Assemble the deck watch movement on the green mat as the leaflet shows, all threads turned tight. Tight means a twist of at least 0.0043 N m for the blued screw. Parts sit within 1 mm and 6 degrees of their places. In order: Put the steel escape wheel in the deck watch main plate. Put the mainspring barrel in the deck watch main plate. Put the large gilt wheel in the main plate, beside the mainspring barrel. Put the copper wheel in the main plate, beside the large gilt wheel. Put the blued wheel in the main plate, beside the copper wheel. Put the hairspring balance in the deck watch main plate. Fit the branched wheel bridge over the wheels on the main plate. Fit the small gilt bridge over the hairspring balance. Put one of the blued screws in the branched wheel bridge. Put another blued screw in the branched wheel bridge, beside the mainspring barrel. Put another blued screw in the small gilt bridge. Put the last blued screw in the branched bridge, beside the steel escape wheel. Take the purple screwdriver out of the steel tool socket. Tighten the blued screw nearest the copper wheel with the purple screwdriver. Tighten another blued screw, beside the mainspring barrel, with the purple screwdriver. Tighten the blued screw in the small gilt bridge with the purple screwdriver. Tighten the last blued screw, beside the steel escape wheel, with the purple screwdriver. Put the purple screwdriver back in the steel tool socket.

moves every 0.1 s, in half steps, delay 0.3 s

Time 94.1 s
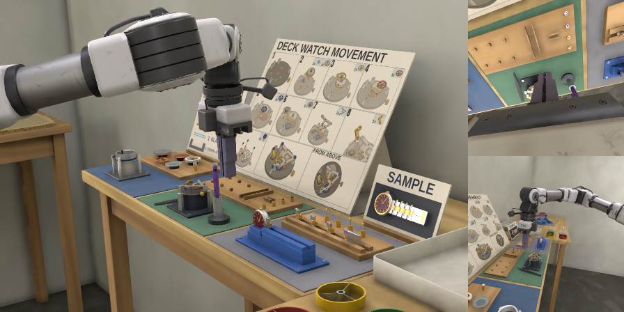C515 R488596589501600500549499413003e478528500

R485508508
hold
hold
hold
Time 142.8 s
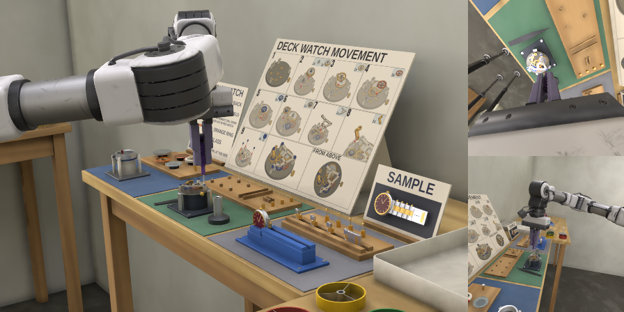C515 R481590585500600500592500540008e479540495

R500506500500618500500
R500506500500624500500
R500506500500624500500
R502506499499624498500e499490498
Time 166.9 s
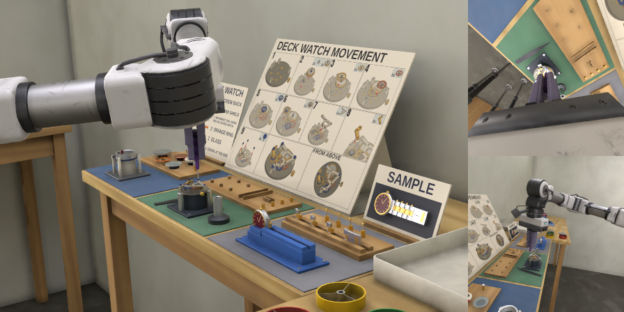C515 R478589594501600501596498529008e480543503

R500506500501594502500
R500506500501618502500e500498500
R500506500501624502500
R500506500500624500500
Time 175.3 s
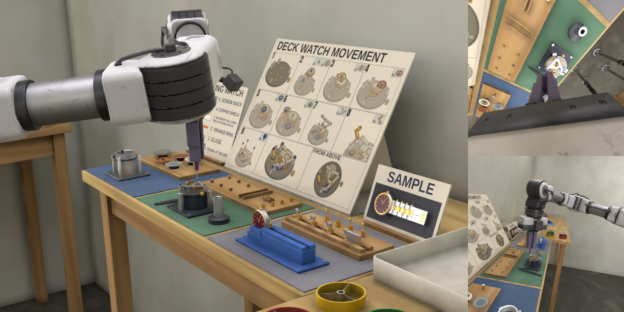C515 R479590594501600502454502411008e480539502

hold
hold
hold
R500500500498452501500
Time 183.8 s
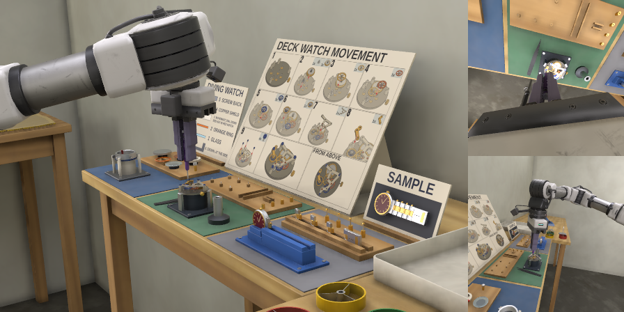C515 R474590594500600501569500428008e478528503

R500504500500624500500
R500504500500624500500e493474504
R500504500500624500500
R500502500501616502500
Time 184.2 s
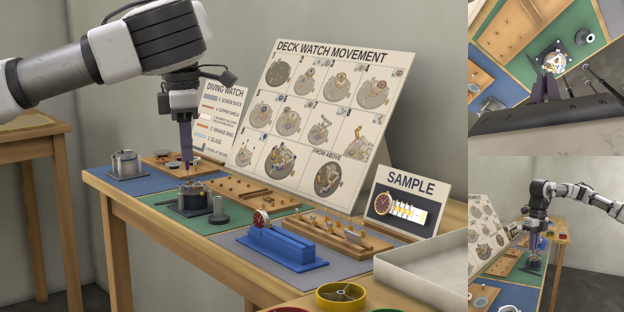C515 R474590594501600501486501401008e476522503

R500500500501574502500
R500496500500520500500
R500496500499454498500
R498498501500406500500
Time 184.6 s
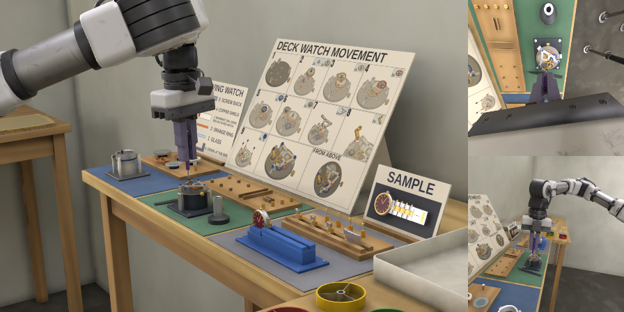C515 R474590593500600501417501444008e475516504

R498500501500384500500
R500500500499380498500e511536498
R500500500499378498500
R500502500498378501500
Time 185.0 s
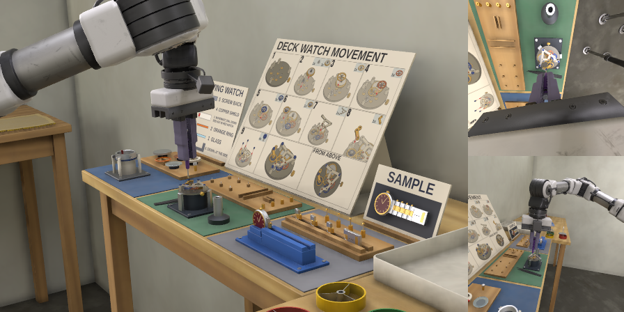C515 R474589594500600501447501415008e476520503

R500500500498378501500
R500500500500378500500
R498500501500378500500
R499500498499378498500
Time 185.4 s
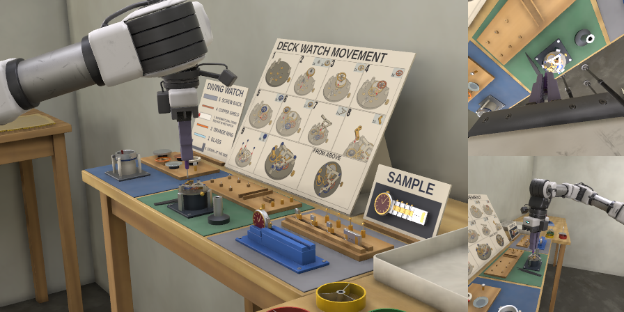C515 R474589594500600500533500405008e478527503

R499502498499378498500
R499500498498378501500
R500500500498378501500
R500502500500386500500
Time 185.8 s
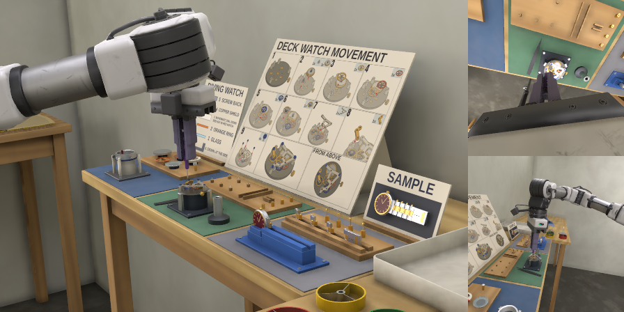C515 R474589594501600501594499467008e479531503

R500506500500428500500
R500506500500482500500
R500504500500546500500
R500504500500594500500e499492498
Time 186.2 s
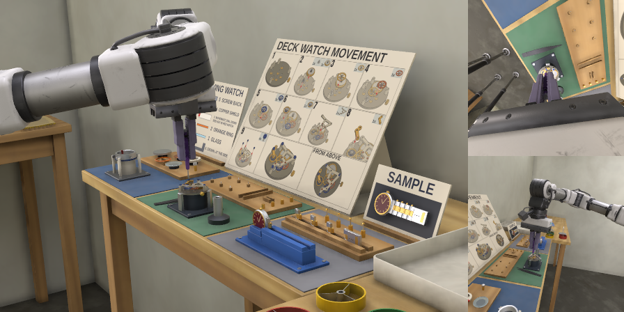C515 R474589594501600501588499547008e479535503

R501504502500618500500
R501504502500624500500
R501504502500626500500
R500504500502624499500
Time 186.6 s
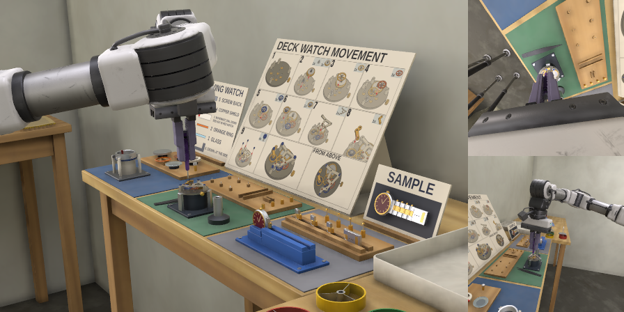C515 R474590594501600501600499509008e479533503

R502504499502624499500e496482498
R502504499500624500500
R503504500500626500500
R502504499500626500500
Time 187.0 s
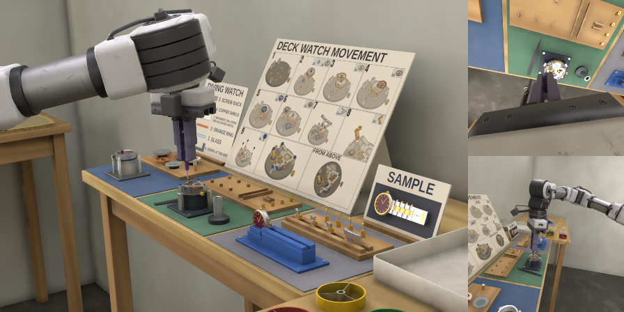C515 R474590594501600501569500428008e478529503

R502504499500624500500
R500504500500624500500
R500504500500626500500e493476504
R500502500502618499500
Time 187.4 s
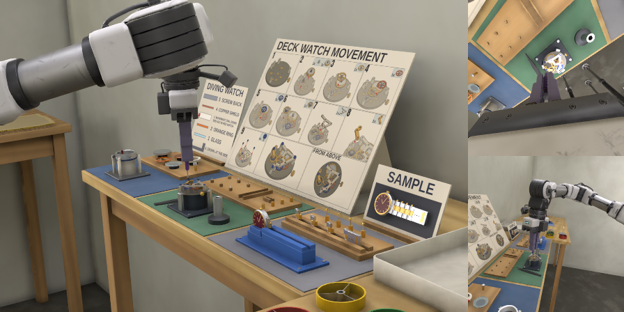C515 R474590594501600501487501401008e477523503

R500498500500574500500
R500494500501528502500
hold
hold
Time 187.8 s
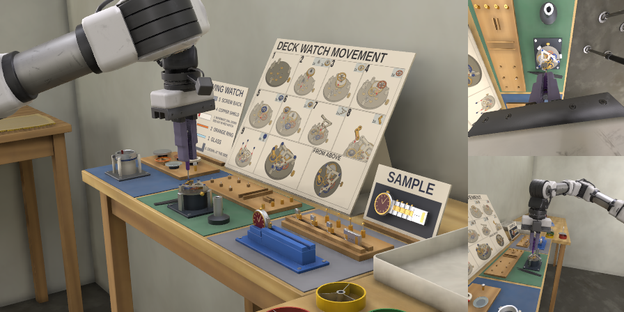C515 R474590594501600500417501444008e475518504

hold
R500500500499456498500
R500502500499410498500
R500502500498392501500
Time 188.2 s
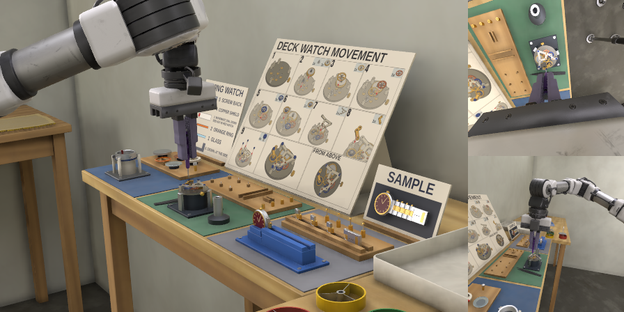C515 R474589594500600501415501448008e475518503

R500502500498392501500
R500500500500390500500
R500500500499390498500
R500500500499390498500
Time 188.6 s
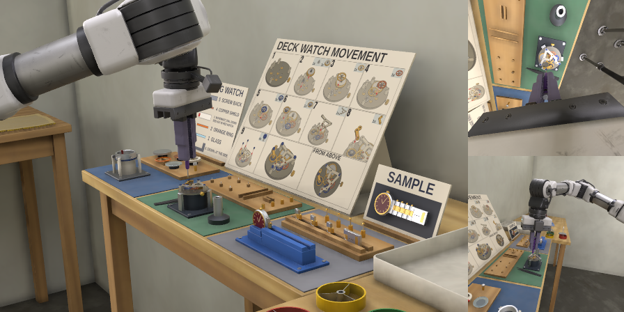C515 R474589594500600500460500408008e477523503

R498500501500390500500
R497502500500390500500
R499500498500390500500
R500500500498390501500e506526500
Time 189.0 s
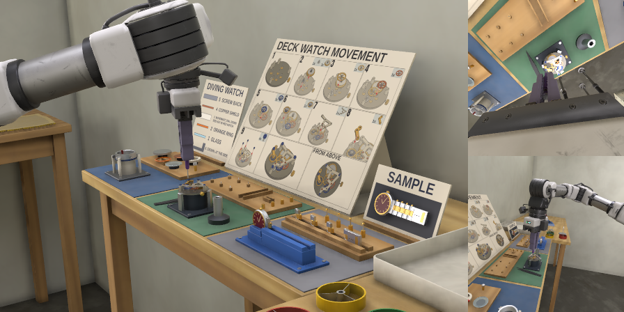C515 R474589594501600500539500408008e478527503

R500500500498390501500
R500502500500390500500
R499500498500390500500
R499500498499390498500
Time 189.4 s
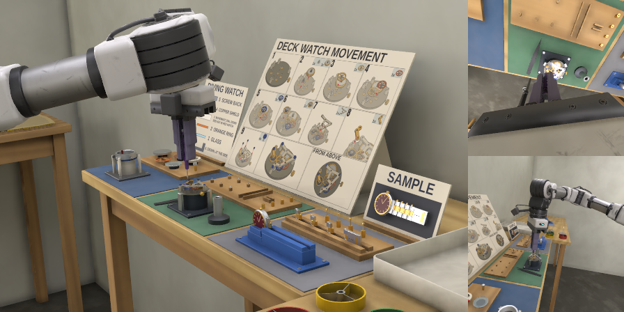C515 R474589594500600500594500465008e479532503

R500500500500398500500
R500504500500436500500
R500508500500484500500
R500506500500544500500
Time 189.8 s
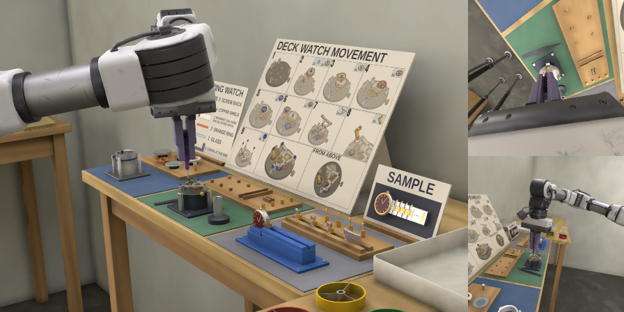C515 R474589593501600501590499543008e480536503

R500506500500594500500
R500504500500620500500e498490501
R501504502500624500500
R501504502500624500500
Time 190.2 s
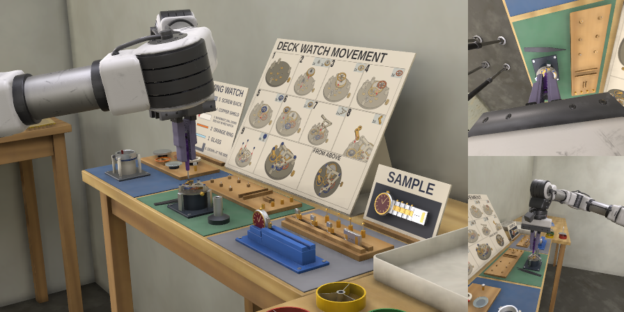C515 R474590593501600501592499540008e479535503

R503504500500624500500
R502504499502624499500
R502504499502626499500
R502504499500626500500
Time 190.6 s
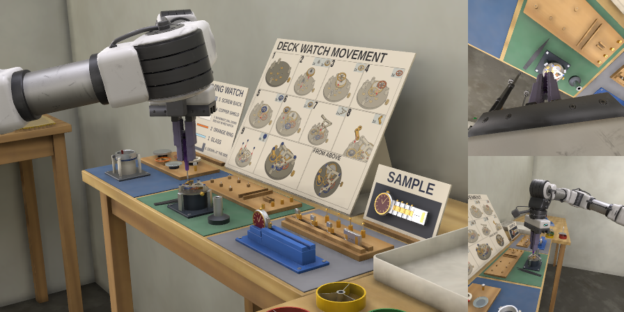C515 R474590594501600500589500454008e479531503

R502504499500624500500e496482501
R502504499500624500500
R502504499500624500500
R502504499500626500500
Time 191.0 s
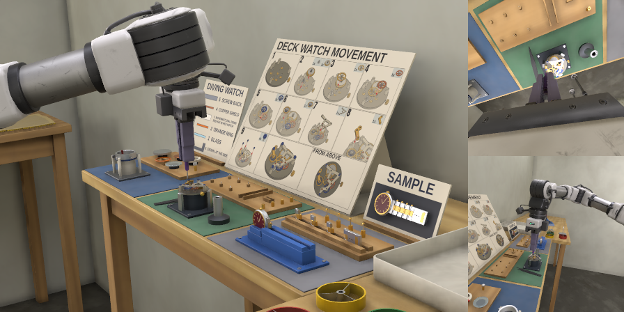C515 R474590594501600501519501402008e478526503

R502502499500618500500
R500500500500574500500
R500496500500520500500
R500496500500456500500
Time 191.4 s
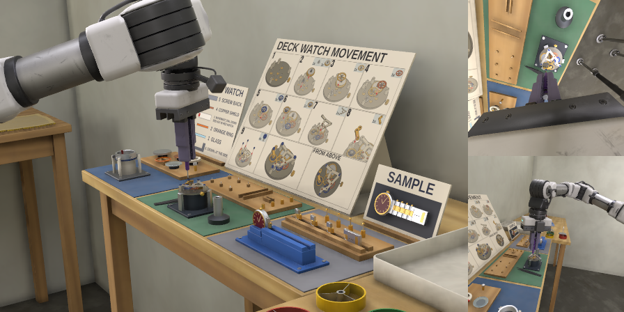C515 R474590593501600501435501424008e476520503

R500498500500406500500
R500500500500384500500
R500500500500380500500e510536499
R500500500499378498500
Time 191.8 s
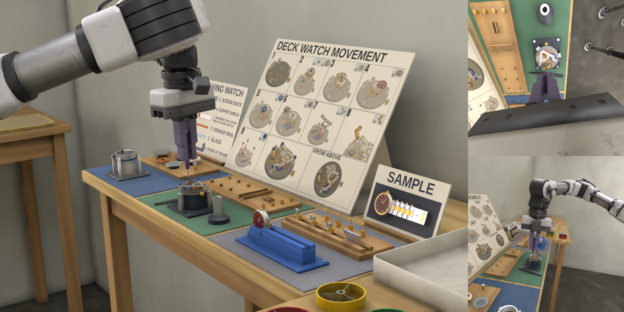C515 R474589593501600500437501422008e476521503

R498502501497378500500
R498502501498378501500
R500500500500378500500
R500500500500378500500
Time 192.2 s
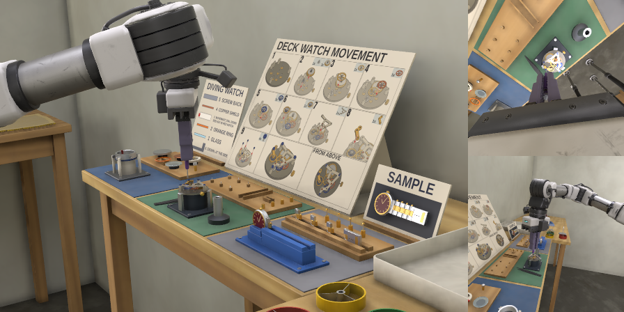C515 R474589593501600501520500402008e478528503

R499500498500378500500
R499500498498378501500
R500500500500378500500
R500500500500378500500
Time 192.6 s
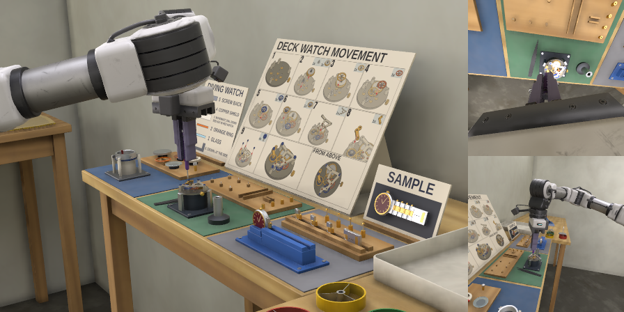C515 R474589594501600501589500455008e479533503

R500502500500386500500
R500504500499428498500
R500506500499482498500
R500506500500544500500
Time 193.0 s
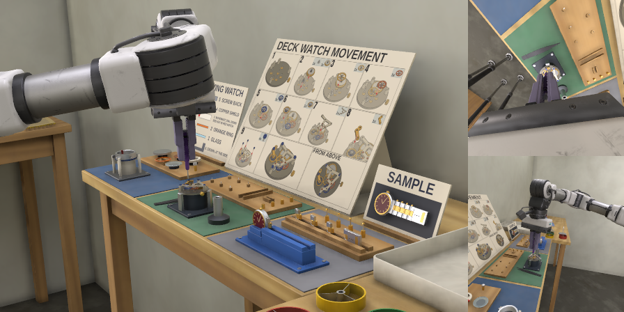C515 R474589594500600501591499541008e480536503

R500506500501594502500e499494498
R500506500501618502500
R500504500500624500500
R500504500500626500500e498488501
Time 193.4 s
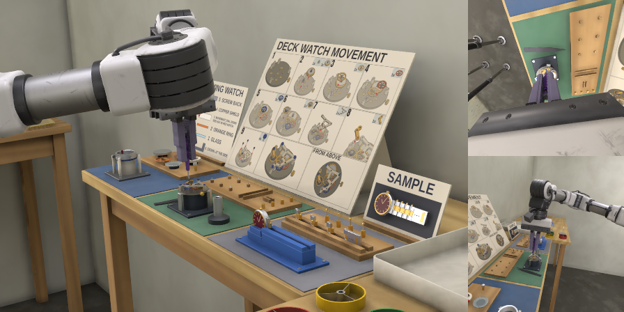C515 R474590594501600501592499540008e479536503

R500504500500626500500
R500504500500624500500
R502504499500624500500
R502504499501624502500
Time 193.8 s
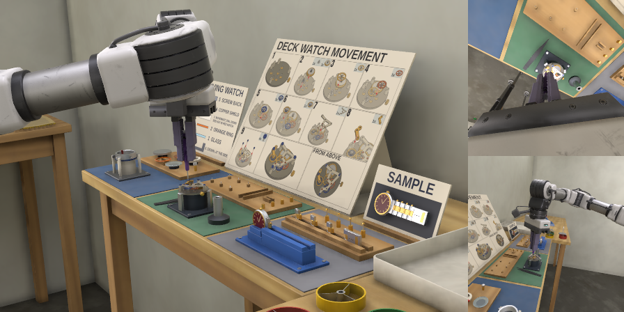C515 R474590594501600501588500453008e479532503

R502504499501624502500
R502504499500624500500
R500504500500626500500e494476502
R502504499500626500500
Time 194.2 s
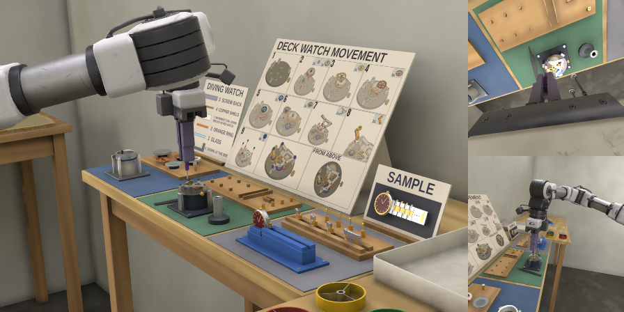C515 R474590594500600501519501402008e478527502

R502502499500616500500
R500498500500574500500
R500494500500530500500
hold
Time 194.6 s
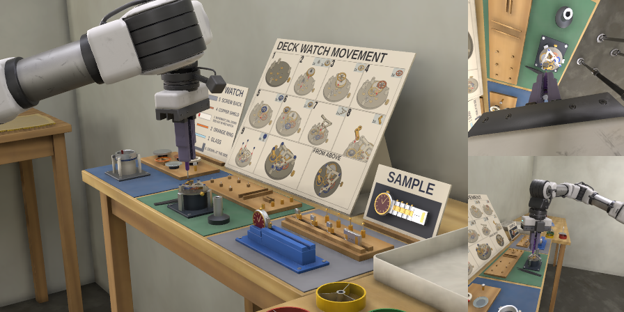C515 R474590593501600501435501424008e476522503

hold
hold
R500500500500454500500
R500502500500408500500
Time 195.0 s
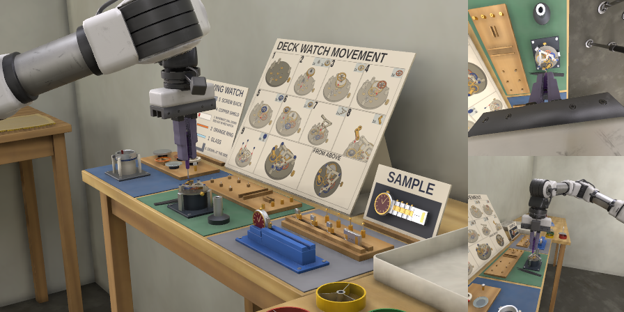C515 R474589593501600501420501440008e476520503

R500502500498390501500
R501502502499388498500
R498500501499388498500e508532501
R497500500500388500500
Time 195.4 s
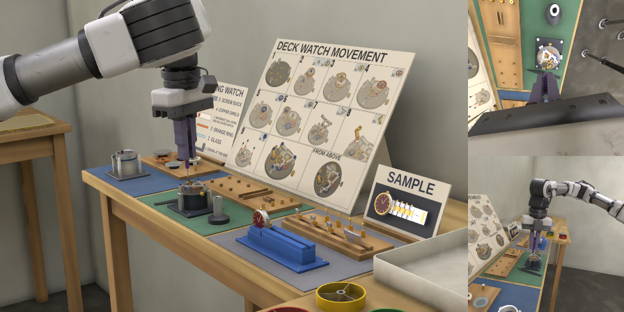C515 R474589593500600501452501412008e477524503

R500502500498388501500
R500500500500388500500
R500500500500388500500
R499500498499388498500
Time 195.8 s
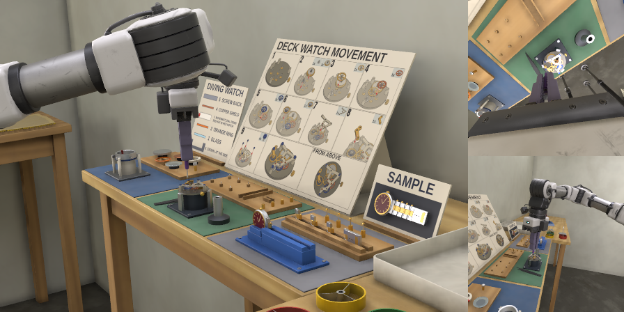C515 R474589594501600501532501405008e478530503

R500500500499388498500
R498500501498388501500
R499502498498388501500
R499502498500388500500
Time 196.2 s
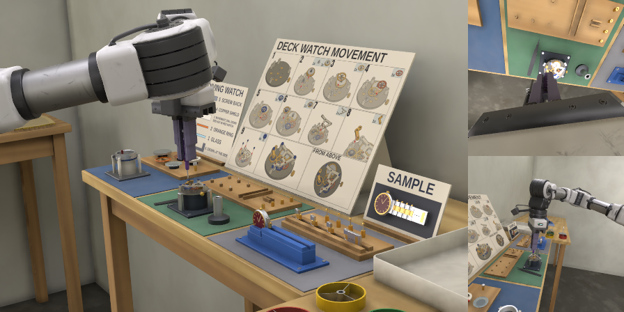C515 R474589594501600501591499459008e479533503

R502500499500388500500
R500500500498396501500
R500504500498434501500
R500506500500484500500
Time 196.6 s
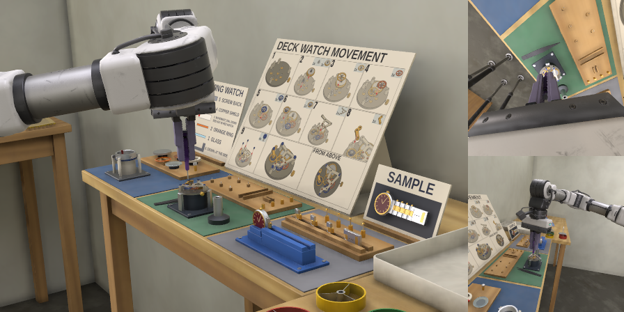C515 R474589593501600501592499539008e480537503

R500506500502546499500
R500506500500596500500e500498500
R501506502500618500500
R501504502500624500500
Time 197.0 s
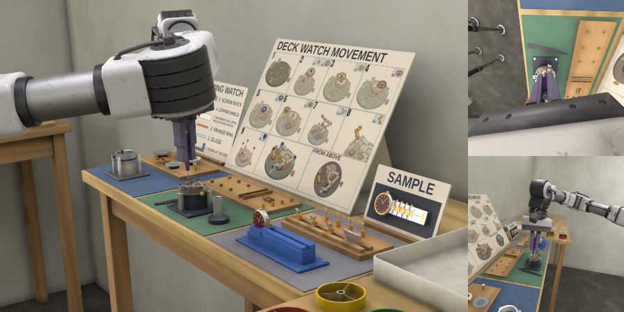C515 R474590593500600501574499567008e480537503

R502504499500624500500
R502504499500624500500
R502504499500624500500
R502504499500624500500e496482498
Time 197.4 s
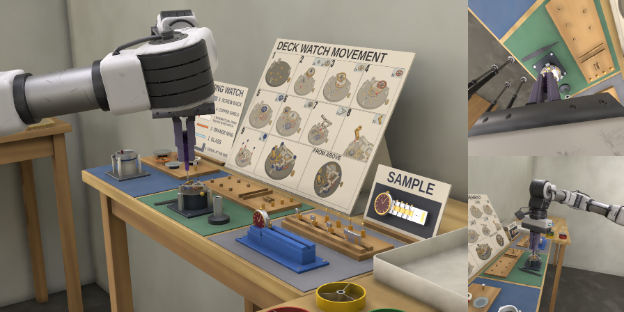C515 R474590594500600501599500490008e479535503

R502504499500626500500
R502504499500626500500
R502504499499624498500e497482503
R502504499500624500500
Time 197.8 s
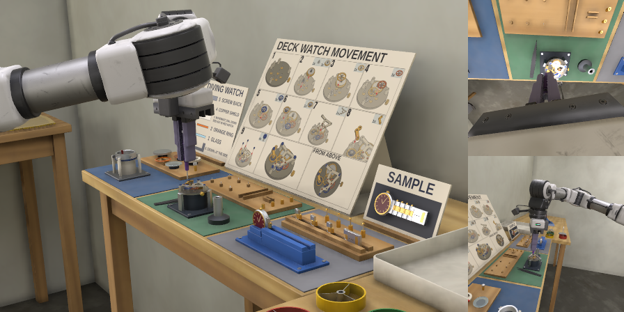C515 R474590594500600501554501416008e479530503

R502504499500624500500
R502504499500616500500
R500500500500576500500
R500496500500522500500
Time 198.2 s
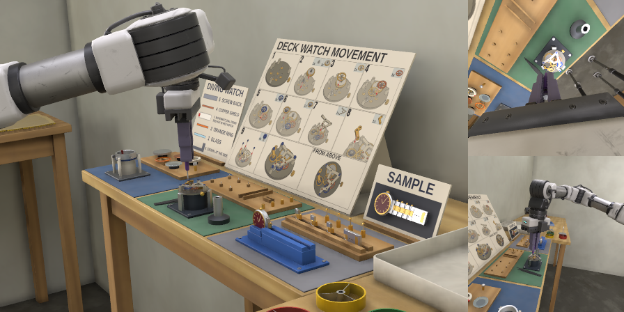C515 R474590594501600501468501405008e478526503

R500496500500456500500
R500498500498406501500
R500500500498384501500
R500500500500380500500
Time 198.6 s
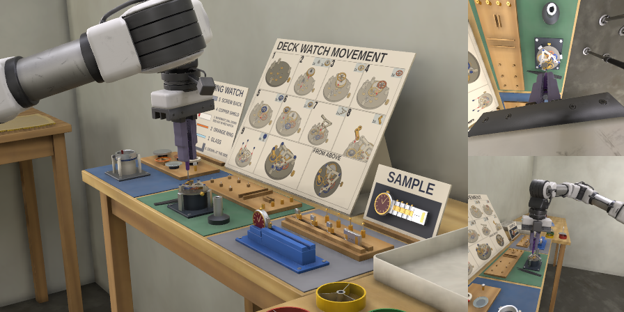C515 R474589594501600501435501424008e477524503

R498502501500378500500
R498500501499378498500
R500500500499378498500
R499500498500378500500
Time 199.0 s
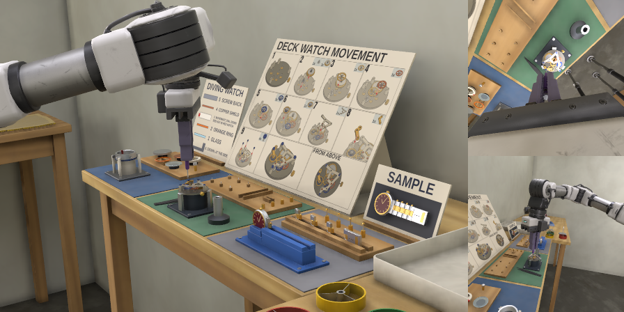C515 R474589594500600501514501401008e478529503

R499500498498378501500e504526499
R500500500500378500500
R500502500500378500500
R500500500498378501500
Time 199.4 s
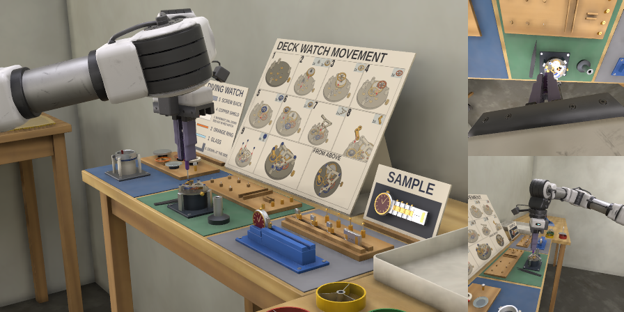C515 R474589594501600501586500449008e479534503

R499500498498378501500
R499502498500386500500
R500504500500428500500
R500506500500482500500
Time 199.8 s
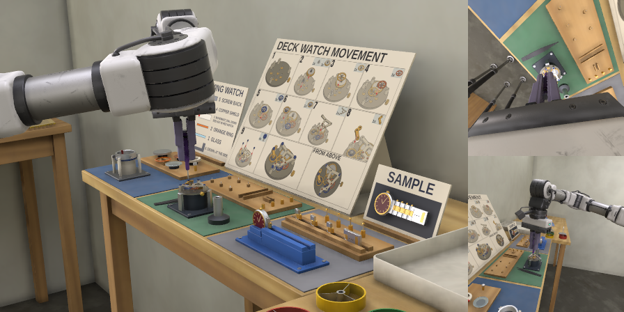C515 R474589594500600500593499536008e480537503

R500506500500546500500
R500506500500594500500e500496500
R500506500500618500500
R501506502500624500500
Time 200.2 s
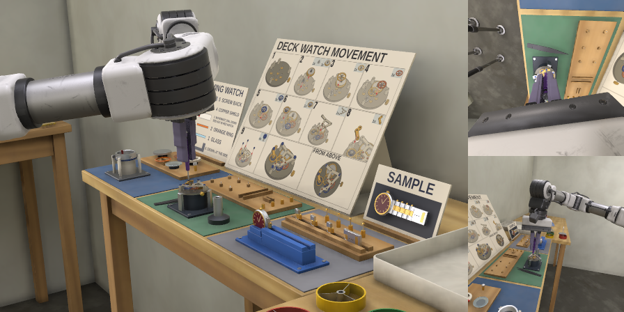C515 R474590593501600501574499567008e480538503

R500504500500624500500
R502504499500624500500
R502504499500626500500
R502504499500626500500e497486500
